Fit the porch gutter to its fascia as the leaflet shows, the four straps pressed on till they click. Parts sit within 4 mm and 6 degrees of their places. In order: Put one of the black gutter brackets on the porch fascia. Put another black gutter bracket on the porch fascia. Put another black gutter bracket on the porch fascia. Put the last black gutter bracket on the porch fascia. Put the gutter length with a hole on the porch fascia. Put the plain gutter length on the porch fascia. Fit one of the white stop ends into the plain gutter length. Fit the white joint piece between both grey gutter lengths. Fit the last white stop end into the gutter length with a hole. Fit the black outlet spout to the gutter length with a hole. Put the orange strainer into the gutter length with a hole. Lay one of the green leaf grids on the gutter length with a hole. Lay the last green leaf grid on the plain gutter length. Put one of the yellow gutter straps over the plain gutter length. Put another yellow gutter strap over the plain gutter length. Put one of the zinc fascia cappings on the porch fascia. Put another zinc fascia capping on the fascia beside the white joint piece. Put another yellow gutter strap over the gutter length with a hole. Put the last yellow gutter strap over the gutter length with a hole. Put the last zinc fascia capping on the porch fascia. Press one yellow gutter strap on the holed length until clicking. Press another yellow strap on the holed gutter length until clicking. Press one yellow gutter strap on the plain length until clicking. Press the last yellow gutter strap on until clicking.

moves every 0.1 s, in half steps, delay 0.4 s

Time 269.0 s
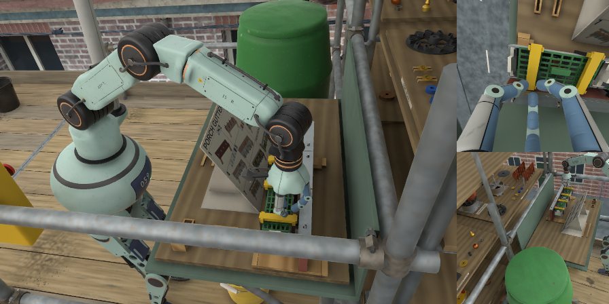C540 R515662389501600501542499591013t500485647i512507647m488507647e444573431

R492502501499476502500t500507497i492495496m508495496
R496502499499490502500i492496496
Rt500501499i498499499m502499499
hold
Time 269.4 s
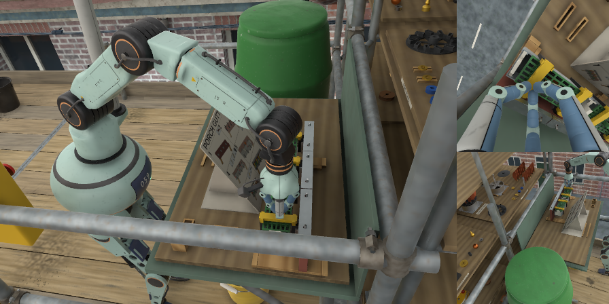C540 R511664388500600501500499600001t500490645i507503645m493504645e442570431

Rt500501500
Rt500500501i502502501m498502501
hold
hold
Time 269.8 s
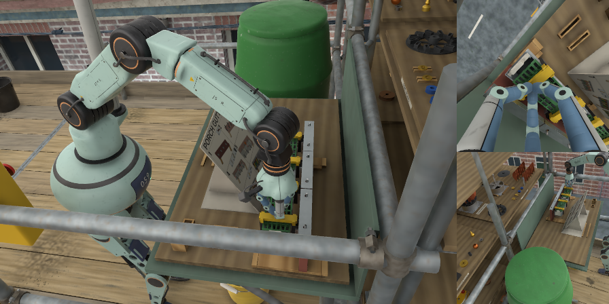C540 R510664388500600500493500600001t500490646i507503645m493504645e442570431

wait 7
R500508503
R500518503500498497500
R502526501
R502526501
R502530501m500500501
R500540500t500499501i499501501
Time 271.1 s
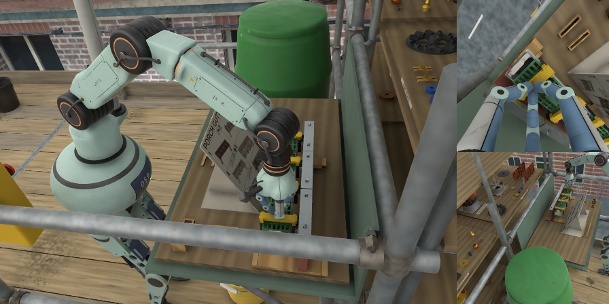C540 R510666388500600500493500600003t500491646i508505646m492505646e442571431

R500548500i496500500m502500501
R500554500i495500500m503500501
Ri494501500m504499500
R501556498m505500500
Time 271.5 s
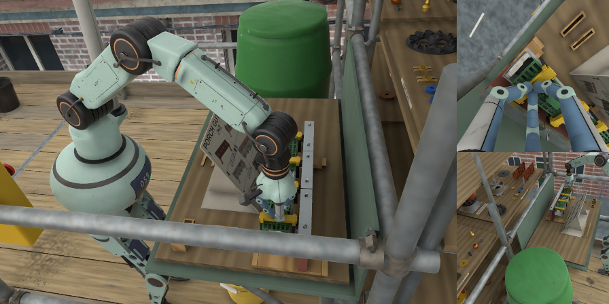C540 R510668389502600499492501600003t500490646i509504645m492504645e443571430

Ri495502500
hold
R500552500503500505500
R501544498
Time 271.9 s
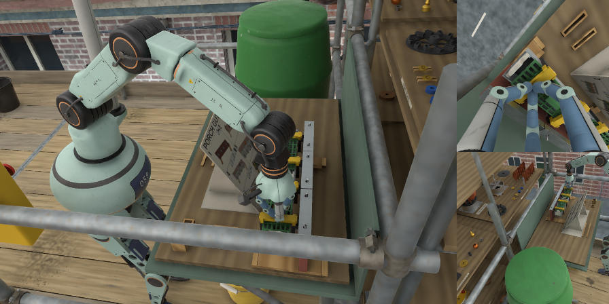C540 R510668389503600498492502600001t500490646i506504645m492504645e443571431

R501532498
R501518498
R501506498i504502502m499501502
R500504497i507502503
R498504496i505501502m497502502
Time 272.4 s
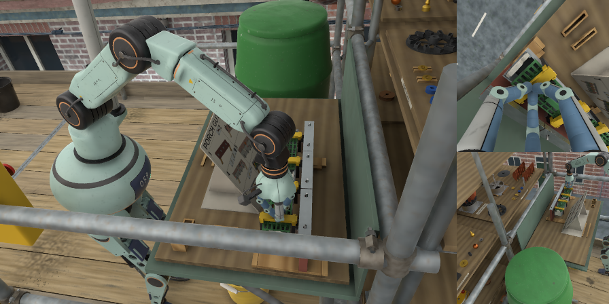C540 R510668389502600498492502600001t500491646i506504645m492504645e443571431

R499504502i505501502m496502502
R500506506i505501502m495501502
R502508504m495501502
R498514499
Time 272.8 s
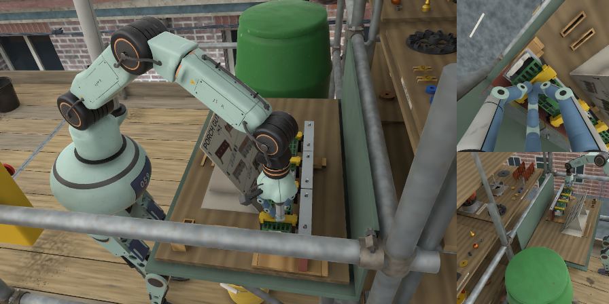C540 R511667388501600500492501600002t500490647i508505646m493505646e443571431

R498524499
R498538499i499502500m499500500
R498546499i499503501
R498554499i497503501m499501502
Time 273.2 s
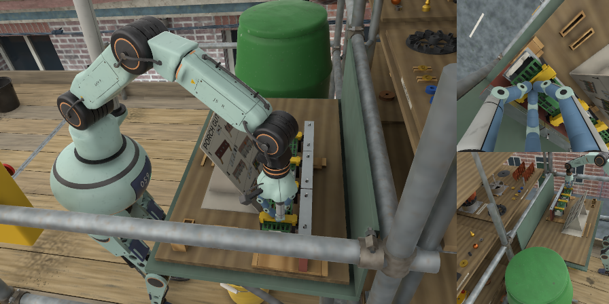C540 R511667389501600499492501600004t500490647i509504646m492505647e443571431

R498556499i495502500m502499501
Ri493503500m504498500
hold
hold
